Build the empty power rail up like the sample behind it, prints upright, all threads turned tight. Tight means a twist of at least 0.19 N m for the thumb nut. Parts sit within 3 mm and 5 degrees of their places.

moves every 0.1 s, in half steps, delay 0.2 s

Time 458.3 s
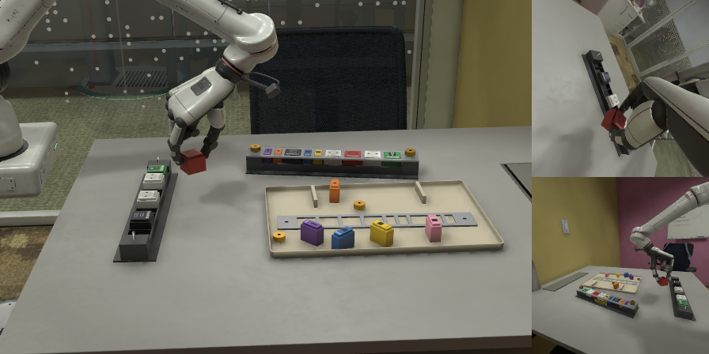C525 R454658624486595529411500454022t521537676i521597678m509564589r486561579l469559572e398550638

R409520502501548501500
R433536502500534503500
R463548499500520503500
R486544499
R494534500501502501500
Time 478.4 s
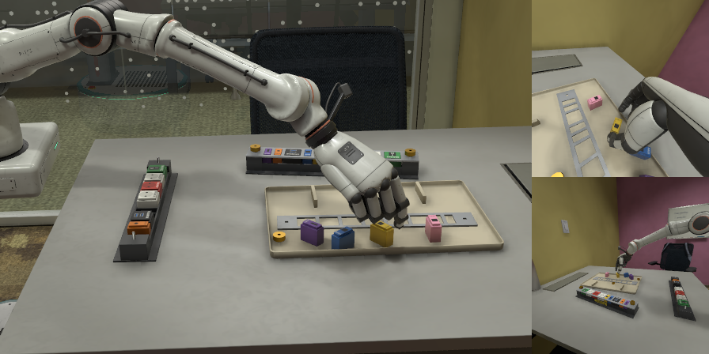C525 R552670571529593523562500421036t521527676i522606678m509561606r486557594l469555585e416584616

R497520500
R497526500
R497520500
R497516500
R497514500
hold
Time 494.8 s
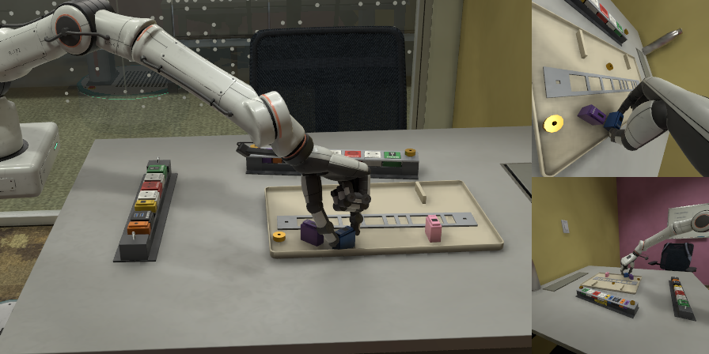C525 R532677566522594473577500564021t521537676i521596677m509562591r486558581l469559573e410581606

Rm500501499r500502499
hold
R499488501
R499470501
R497446500
R496428501500502500500
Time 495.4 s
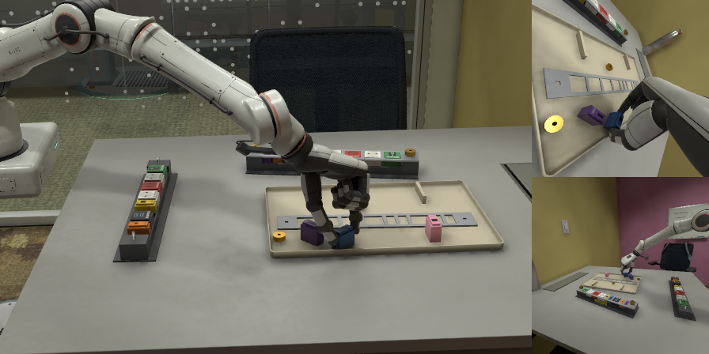C525 R532676567522594473577500564022t521537676i521596677m509565589r486561579l469559572e410580606

R484428506500512500500
R464448514500530500500
R451466518500542500500
R448476521500546500500
R451488518499544501500
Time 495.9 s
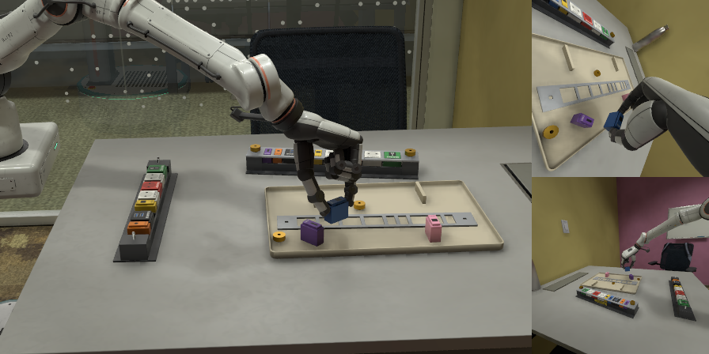C525 R527661568518594470586500551022t521537676i521596677m509565589r486561579l469559572e404567610

R458494517499538501500
R466496513499532501500
R473498509499526501500
R477498508499524501500
R480498508499522501500
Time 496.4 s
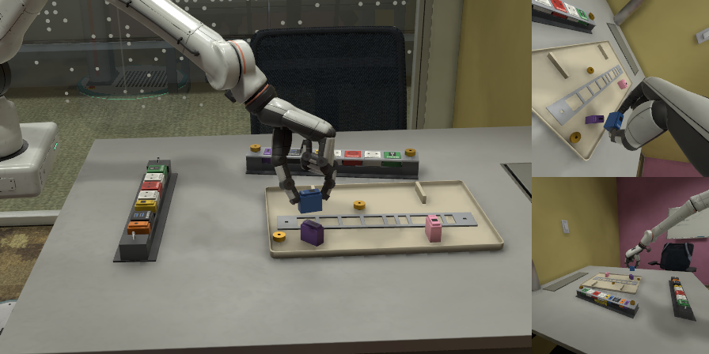C525 R515658572507594466598499517022t521537676i521596677m509565589r486561579l469559572e394552620

R480498508499520501500
R479500506499520501500
R481498506499520501500
R483496508500522500500
R480498508500526500500
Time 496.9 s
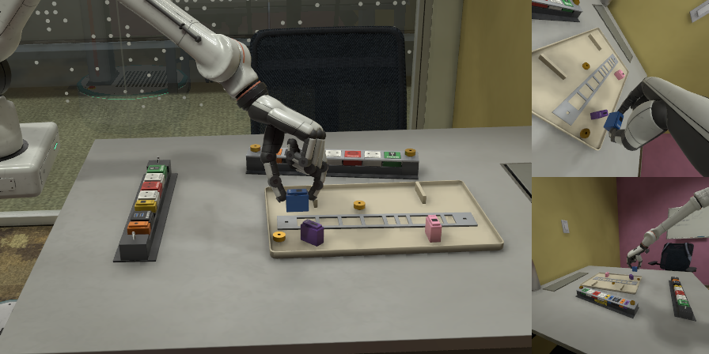C525 R509658574499594465600500497022t521537676i521596677m509565589r486561579l469559572e391548624

R474498508499528501500
R471496510499534501500
R466498510499542501500
R461498511499550501500
R457498513499556501500
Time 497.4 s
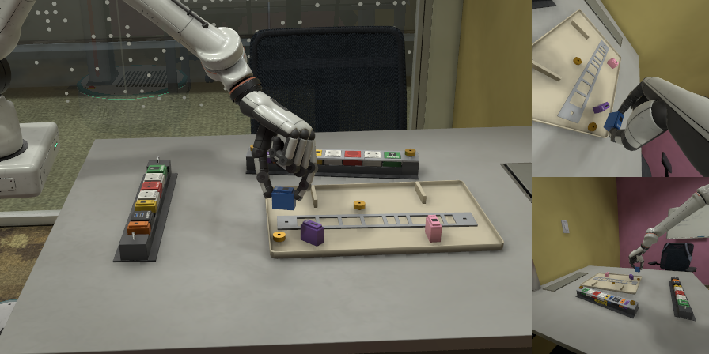C525 R503658576490594467595499470022t521537676i521596677m509565589r486561579l469559572e390545629

R457496513499558501500
R457498513500558503500
R456500511500558503500
R454500512500558503500
R456500511498558504500
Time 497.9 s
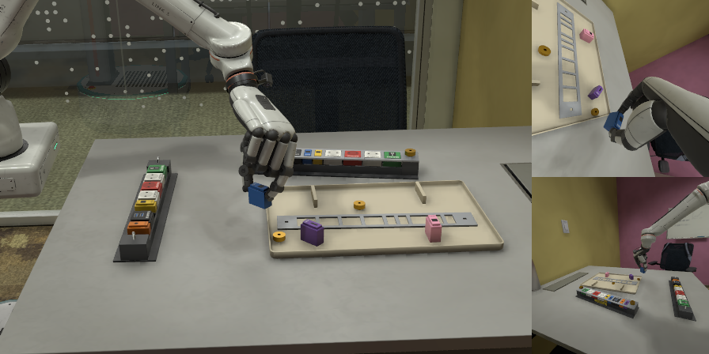C525 R491658579476594477568499426022t521537676i521596677m509565589r486561579l469559572e391545634

R454500512501558504500
R454500512501556504500
R453500511501558504500
R454502510501558504500
R453502511501558504500
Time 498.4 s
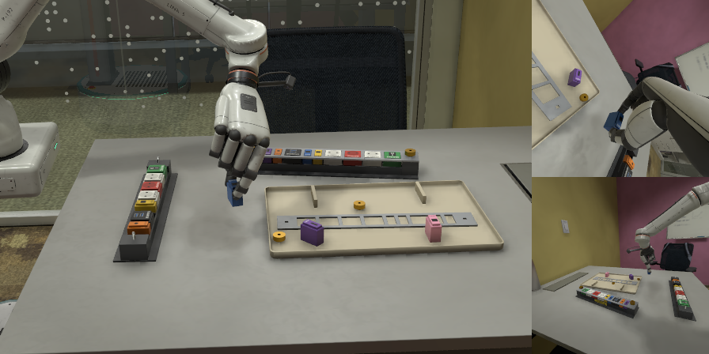C525 R478657583467594492520499402022t521537676i521596677m509565589r486561579l469559572e396549635

R451500512503560503500
R450500511503558503500
R450500511503556503500
R447500514503558503500
R446500515503560503500
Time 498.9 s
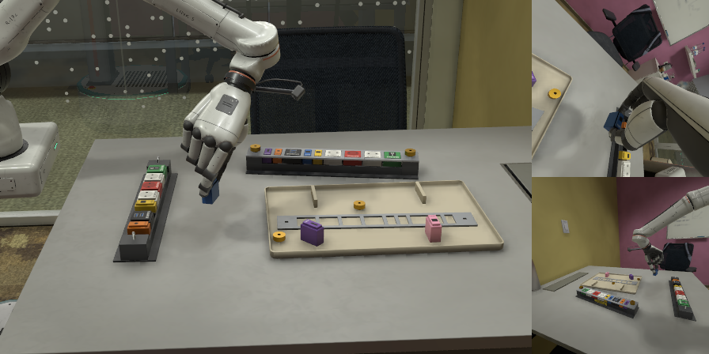C525 R466658586468594511466499406022t521537676i521596677m509565589r486561579l469559572e400554633

R446500515503558503500
R444500513503558503500
R443500515504556502500
R437500517504558502500
R433502519504558502500
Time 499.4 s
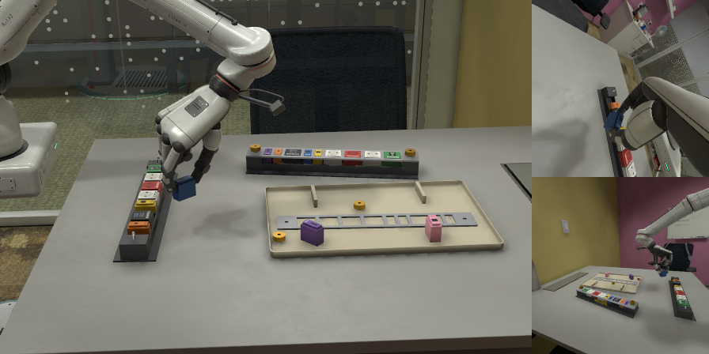C525 R452658590479594525422499438022t521537676i521596677m509565589r486561579l469559572e399554627

R431504520504558502500
R430510521504556502500
R434520520504550502500
R450536517503538500500
R471544510503524500500
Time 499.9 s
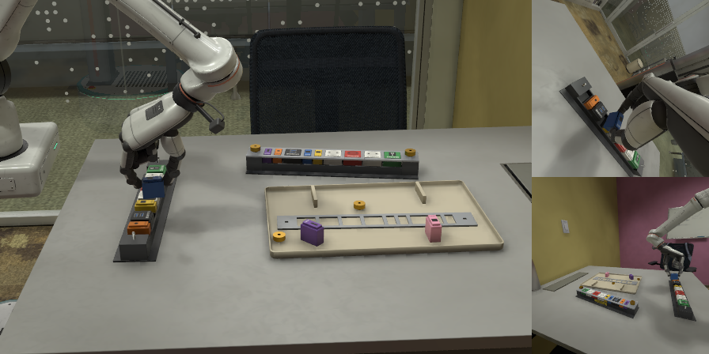C525 R435660596495594533401500486022t521537676i521596677m509565589r486561579l469559572e390548622

R487544507
R497532503
R499516501
R500502500500500500500
hold
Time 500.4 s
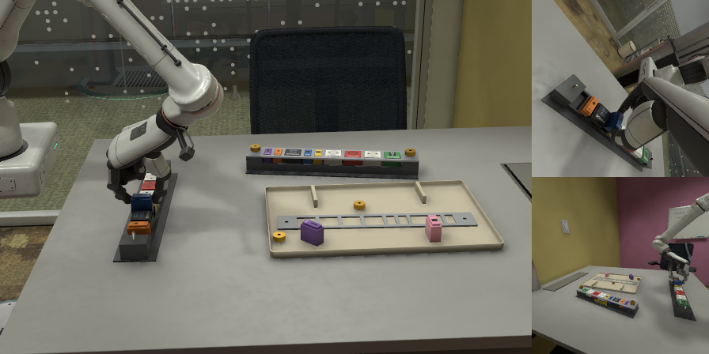C525 R430671598500594535400499501022t521537676i521596677m509565589r486561579l469559572e389548619

R499498501
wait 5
R500502500
R503506500
R501510501
R499510501
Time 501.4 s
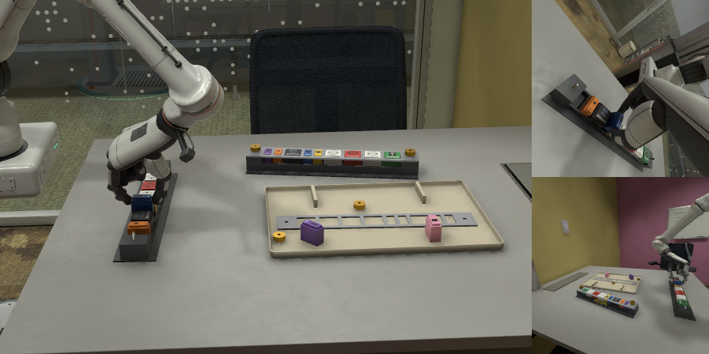C525 R430671597500594535400499501022t521537676i521596677m509565589r486561579l469559572e390548619

R499506501
hold
hold
hold
R497508500
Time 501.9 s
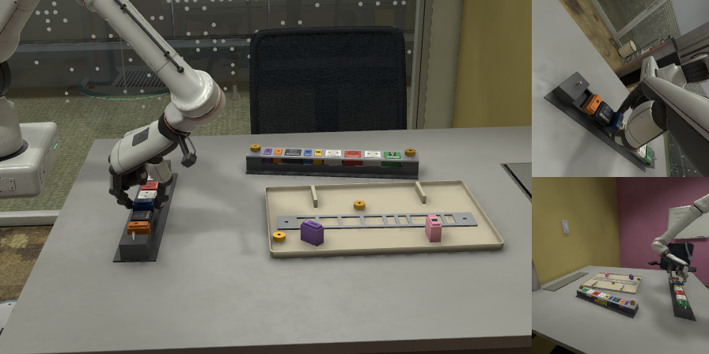C525 R431673598500594535400499501022t521537676i521596677m509565589r486561579l469559572e391550618

R497516500
R499518501
R499514501t501513497i501489498
Rt500504499i500496499
Rt500499500i500501500
Rt500498500
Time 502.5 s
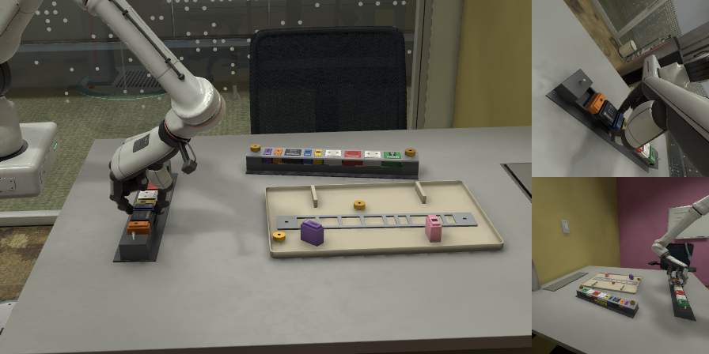C525 R431677598500594535400499502022t521537676i521597677m509565589r486561579l469559572e392551617

Rt500498500i500501500
Rt500498500i500502500
Rt500497500i500504500
Rt500497500m500500501r500500501l500500501
Rt500497500i500501500m500499507r500499502l500499502
Ri500501500m500499508r500497509l501497508
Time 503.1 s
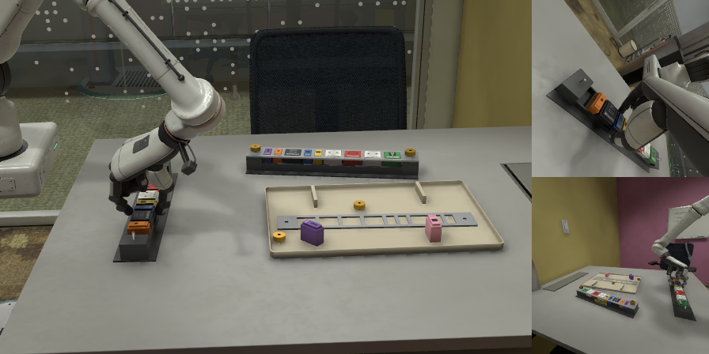C525 R431677598500594535400499501028t521533676i521600678m509565589r486561579l469559572e392551617

Rm500500508r500498505l501498505
Rm499499508r500496506l502497505
Rm500500503r500497505l501498504
Rm500500503
Rm500499504r500500503
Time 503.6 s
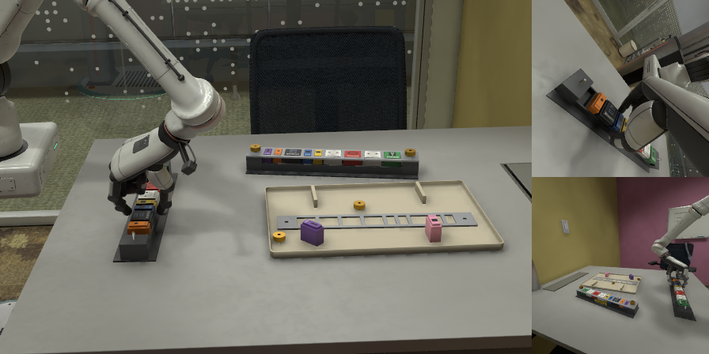C525 R431677598500594535400499501031t521531676i521603678m509563599r486558587l469556579e392551617

Rr500501502l500501502
Rm500500502
R499500499m500500501r500501502l500501502
hold
hold
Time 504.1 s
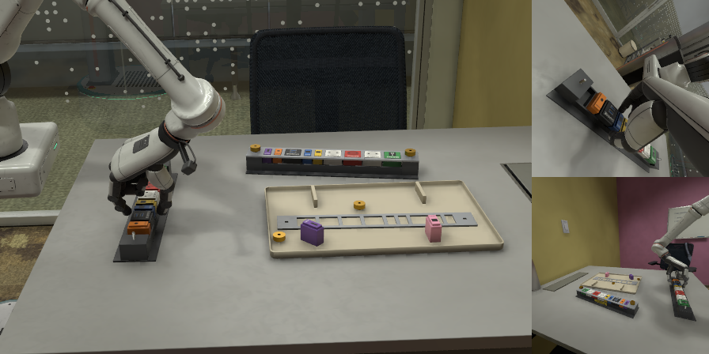C525 R431677598500594535400499501031t521530676i521603678m509562604r486556592l470555584e392551617

R499500501
hold
hold
R499478501
R500456500499498499500t500496500i500503500
R509438497497490500500
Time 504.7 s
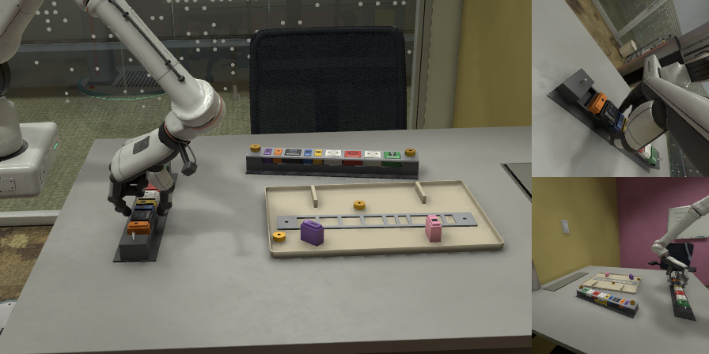C525 R431677597500594535400499501031t521530676i521603678m509562605r486557594l469556585e392551617

R523434495497482500500
R554446491494466500500
R578466485494450500500
R586484483493444498500
R580494483492444497500
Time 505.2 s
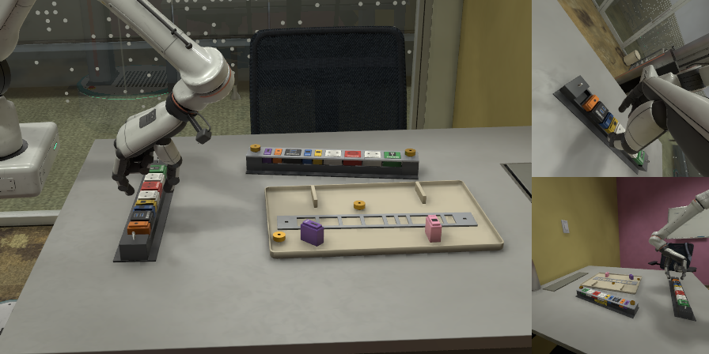C525 R437663596496595532401500486036t521527676i521606678m509562605r486557594l469556585e390548622

R576498484490444495500
R573498487492442494500
R568498488493442493500
R566500488492442491500
R564500487493442490500
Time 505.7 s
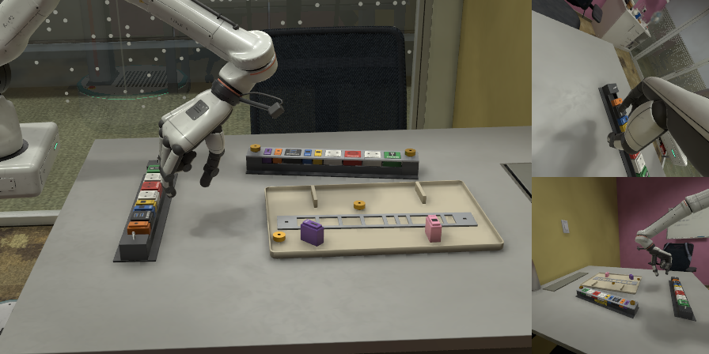C525 R458661590483596520422499438036t521527676i521606678m509562605r486557594l469556585e400555628

R563498485495442488500
R561498487495442488500
R560498488496444490500
R561498487498444489500
R563498485499442487500
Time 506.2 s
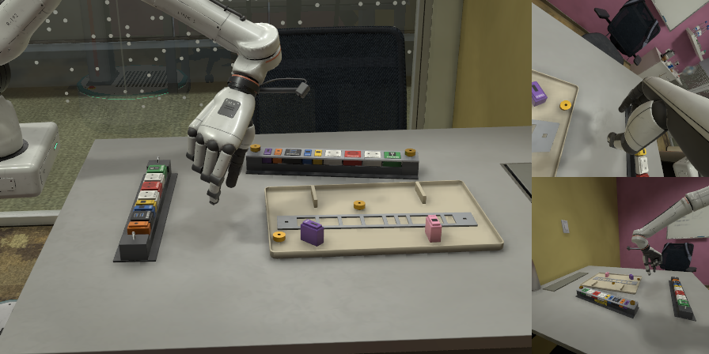C525 R475661586482598506465500406036t521527676i521606678m509562605r486557594l469556585e401554633

R563498485499442487500
R564498484500442489500
R566498483502444487500
R569500480502444487500
R574502480505444487500
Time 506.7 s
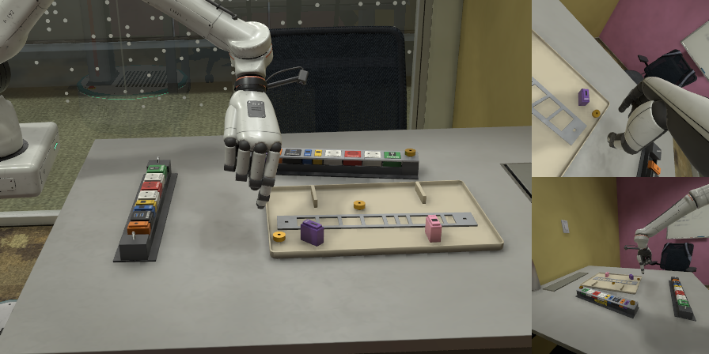C525 R493661581489599498519501402036t521527676i521606678m509562605r486557594l469556585e398551633

R577508480506446489500
R569518480505454490500
R554528482503464492500
R533534489502478493500
R512532495502490493500
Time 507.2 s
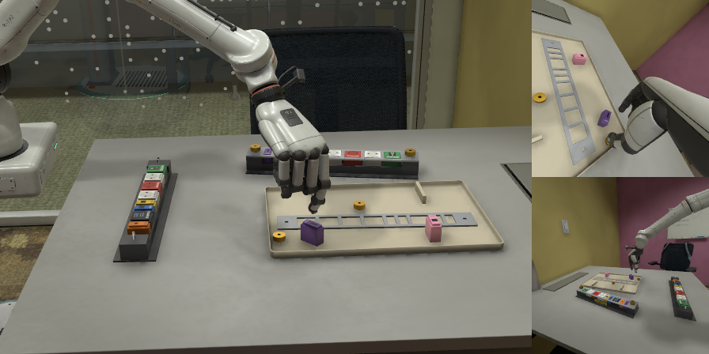C525 R513663576496600499564502423036t521527676i521606678m509562605r486557594l469556585e400555626

R500520500
hold
hold
hold
R499510501
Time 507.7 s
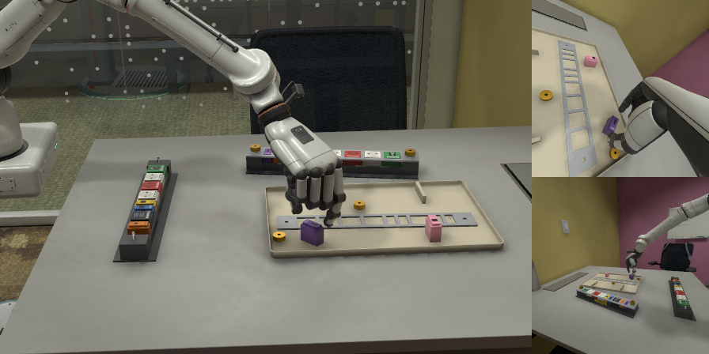C525 R518670574499600500572501431036t521527676i521606678m509562605r486557594l469556585e403559624

R499522501
R497528500
R497522500499500499500
R497516500
R499514501
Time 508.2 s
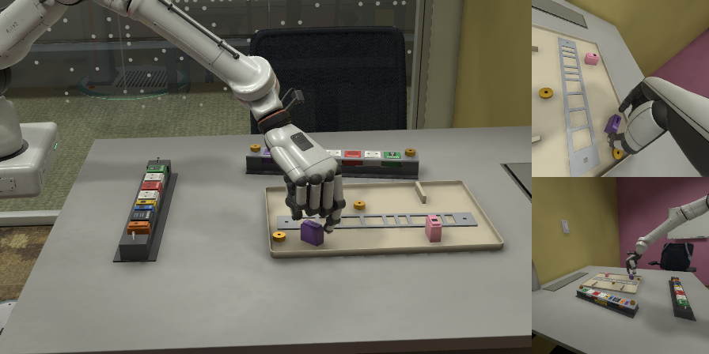C525 R518674574499600500572501430036t521527676i521606678m509562605r486557594l469556585e404561623

hold
hold
hold
Rt500506500i500496500
hold
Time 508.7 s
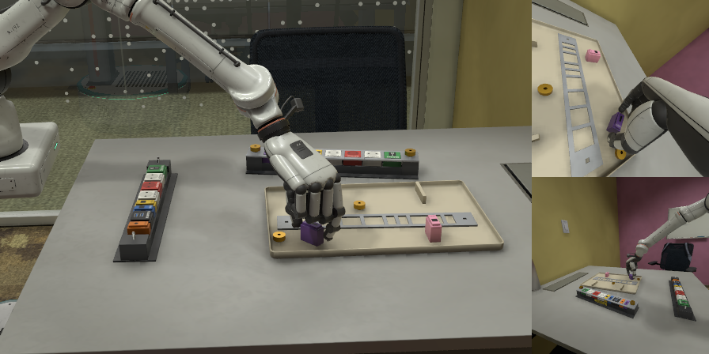C525 R518677574500600500572500430036t521527676i521606678m509562605r486557594l469556585e405562623

Ri500496500
Rt500504500i500496500
Ri500496500
Rt500503500i500496500
Rt501503500i500496500
Rt501503500i500496500
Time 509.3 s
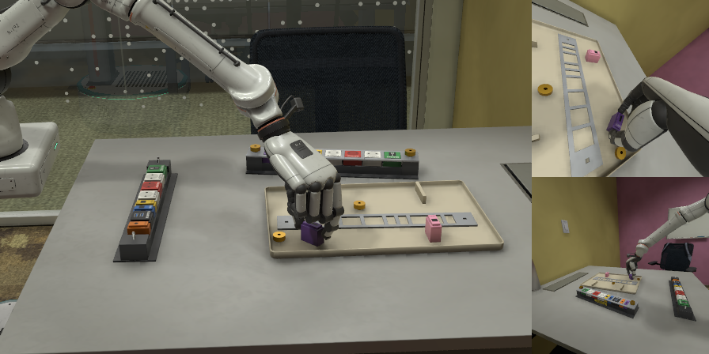C525 R518677574500600500572500430026t521534676i521601678m509562605r486557594l469556585e405562623

Rt501499500i499500500
Rt500505499i500494499m500500499r500500499l501500499
Rt501512497i502488497m500500495r500500496l501500496
Rt501517496i503483496
Ri502485496m500500495r500500496l501501496
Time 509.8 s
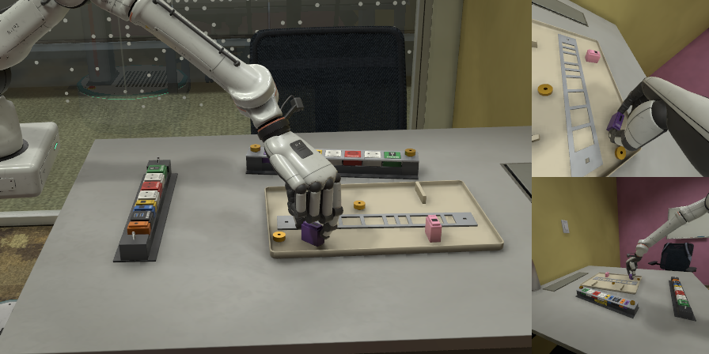C525 R518677574500600500572500430022t521536676i521598678m509562604r486557593l470556584e405562623

Rt501516496i502484496m500500496r500500496l501501496
Ri501484496m500500496r500500496
Rm500500496r500501496l500501497
Rm500500496r499501496l500501497
R497488500m500500496r499501496l500501497
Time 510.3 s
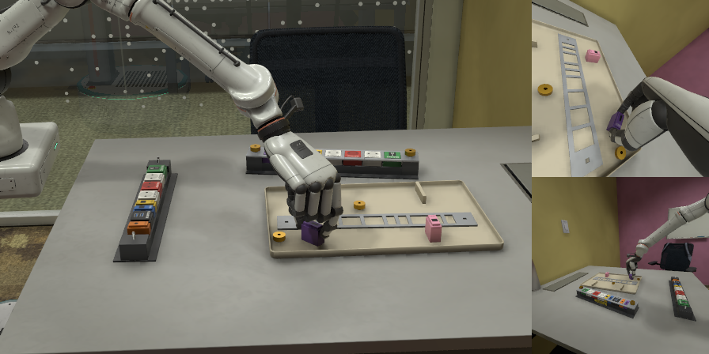C525 R518677574500600500572500430021t521537676i522597678m509562596r487557586l470557578e405562623

R497472500m500500496r499501496l500501497
R499450501
R499434501500502500500m500502498r500502498l500501498
R482430501500514500500
R449440501500532500500
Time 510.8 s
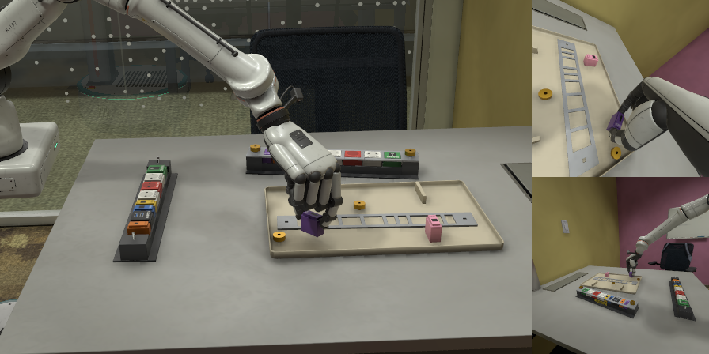C525 R518670574500600499572500430021t521537676i521597677m509562591r486558581l469559573e403560623

R426458500500546500500m500501499r499502499
R421478500499552501500
R421492500500556503500
R425498499500556503500
R431500499500554503500
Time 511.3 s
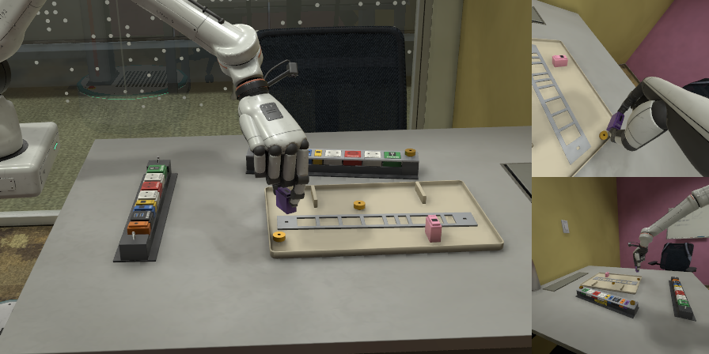C525 R502658574501600499542499409022t521537676i521597677m509564589r485560580l469559572e394549628

R432500500501554504500
R435500500501554504500
R435500500500556506500
R436502499498554504500t500516496
R438502500500554503500
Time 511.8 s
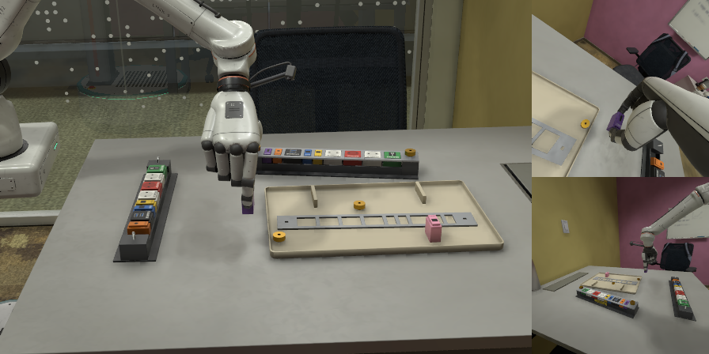C525 R484658574501600500492500400022t521537676i521597677m509564589r485561579l469559572e392547631

R438502500500556503500
R438500500501554504500
R436500499501554504500
R435500498501556501500
R436502499501556501500
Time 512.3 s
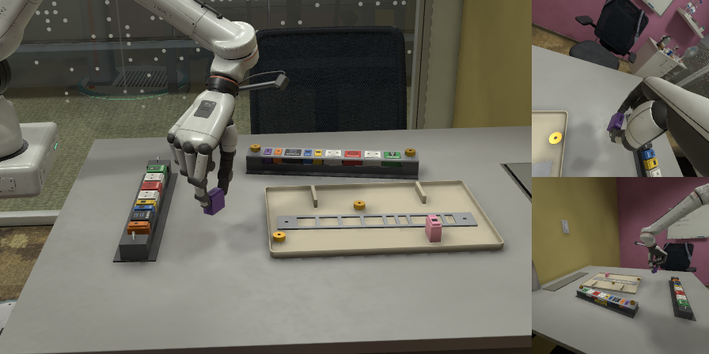C525 R468658574500600499444500417022t520537676i521597677m509564589r485561579l469559572e393547630

R434502499501556504500
R431502499501554504500
R428502499501554501500
R424504500501554501500
R422506498503552503500
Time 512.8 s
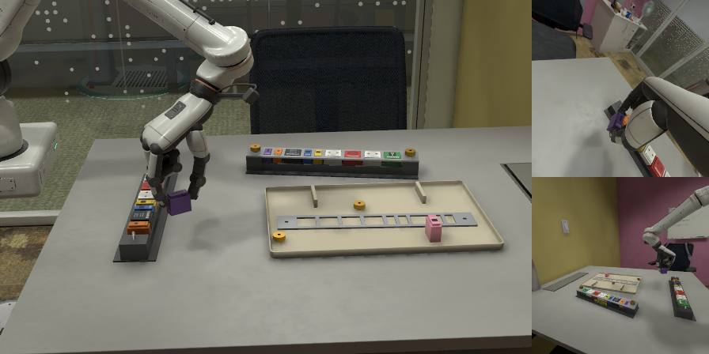C525 R450658574500600499410500457022t520537676i521597677m509564589r485561579l469559572e392548626

R428514499501544501500
R436522499500536503500
R453526500500526503500
R475528499501516501500
R490522501
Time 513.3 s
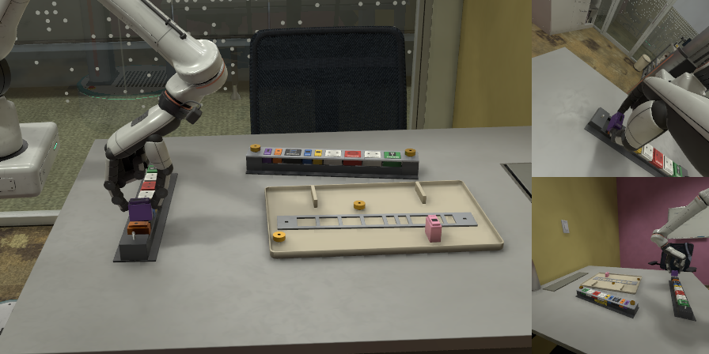C525 R432662573500600499400500496022t520537676i521597677m509564589r485561579l469559572e386545621

R496510501501502501500
hold
hold
hold
hold
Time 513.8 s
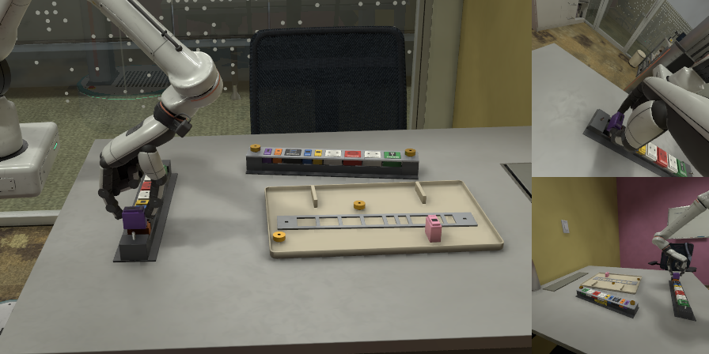C525 R430666573499600500400499501022t520537676i521597677m509564589r485561579l469559572e387546619

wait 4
R501502499
R503506497
R500514497
R497522500
R499522501
R499518501
R499514501
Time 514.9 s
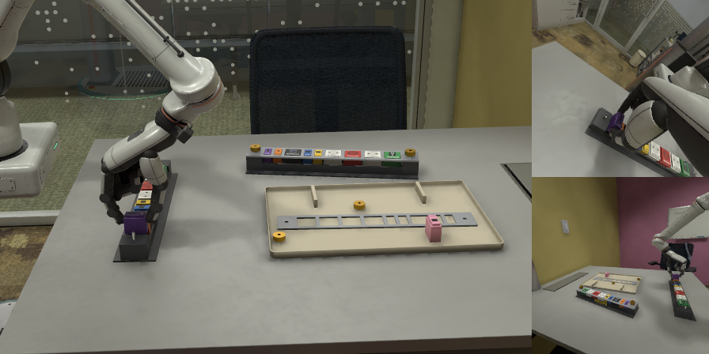C525 R430669573499600500400499501022t520537676i521597677m509564589r485561579l469559572e389548618

R497512500
hold
R499500501
hold
hold
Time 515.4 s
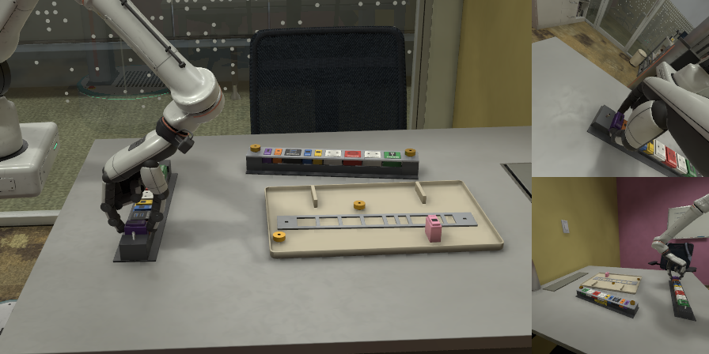C525 R430673573499600500400499501022t520537676i521597677m509564589r485561579l469559572e390549618

R499508501
R499516501
R499518501
R499514499t501512498i502488498
Rt500504499i501496499
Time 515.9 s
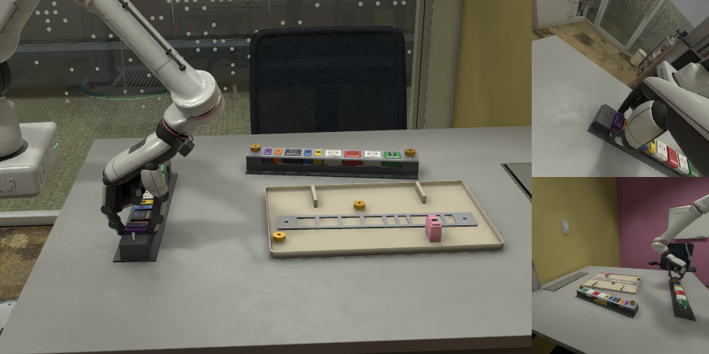C525 R430675573499600500400499501022t520537676i521597677m509564589r485561579l469559572e391550617

R499500501t500499500i500501500
Rt500499500
Rt500498500i500501500
Rt500498500i500502500
Rt500497500i500503500
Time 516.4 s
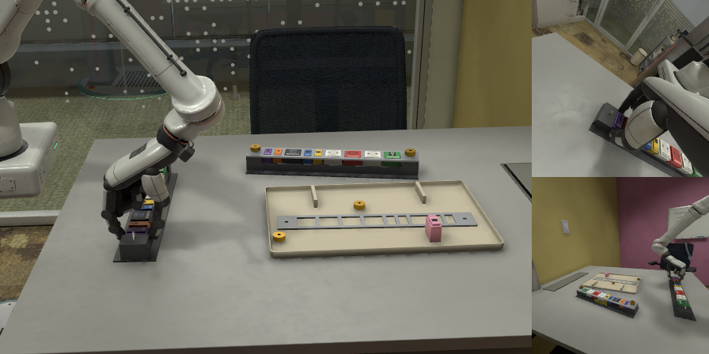C525 R431677573499600500400499501025t520535676i521599678m509564589r485561579l469559572e392551617

hold
Rt501497500m500498507r500497504l500499502
Ri500501500m500499508r501497509l500497507
Rt501498500m500500508r501497509l500498505
Rm500500508r501499504l501498508
Rm499499507r500500503
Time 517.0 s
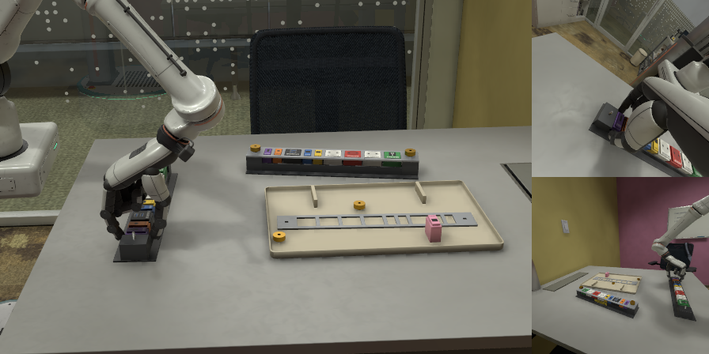C525 R431677573499600500400499501030t521531676i521602678m509563595r486558584l469558575e392551617

Rm499498506r499500503l501499505
Rm500500503
R497496500m500500502r500500503
R497480500r500500503l501500501
R499460501
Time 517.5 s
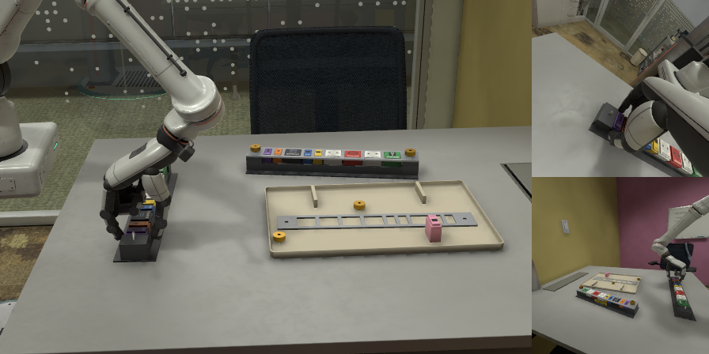C525 R431677573499600500400499501030t521531676i521603678m509561604r486557591l469555584e392551617

R500438500
R500426500
R499428501
R499438501
R500462500
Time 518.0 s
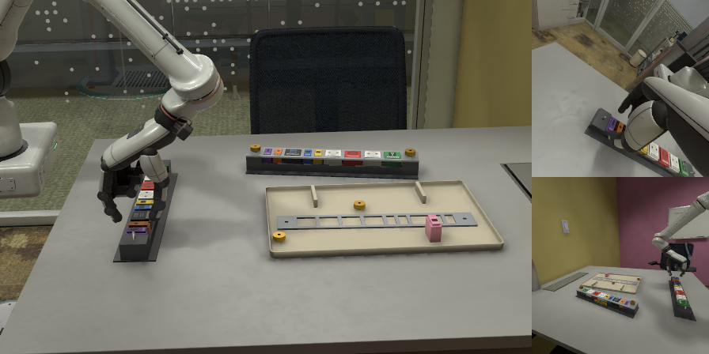C525 R431665573500600500400500501031t521530676i521603678m509561605r486557594l470555585e387546619

hold
hold
hold
B501499500
B507495500
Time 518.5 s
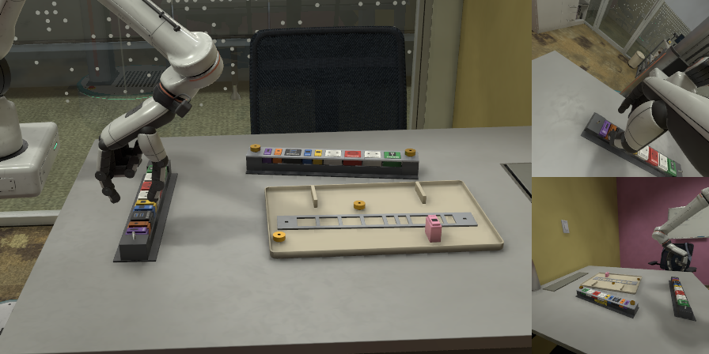C525 R431657573499600500400499501031t521530676i521603678m509561605r486557594l470555585e384544621

B519487500
B531478501
B540471501
B542469501
B541470501
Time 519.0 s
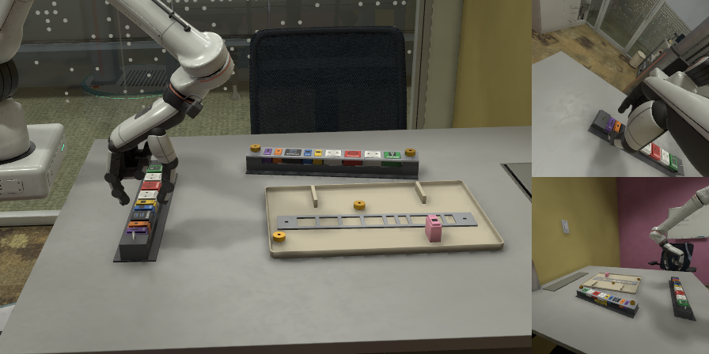C525 R438656569500600500400500501031t521530676i521603678m509561605r486557594l470555585e392544616

B533476501
B523483500
B510492500
hold
hold
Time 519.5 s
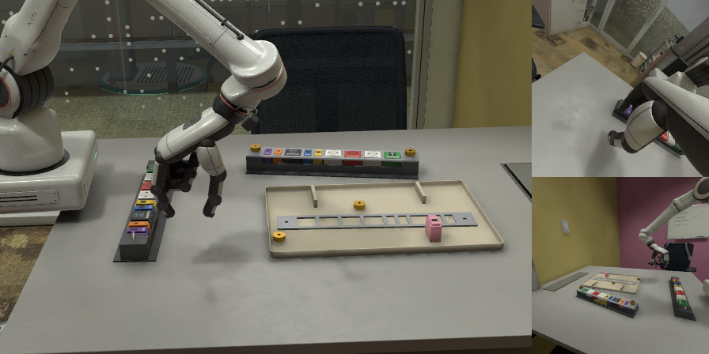C525 R460657556499600501400499501031t521530676i521603678m509561605r486557594l470555585e413544604

hold
R500500500
hold
hold
hold
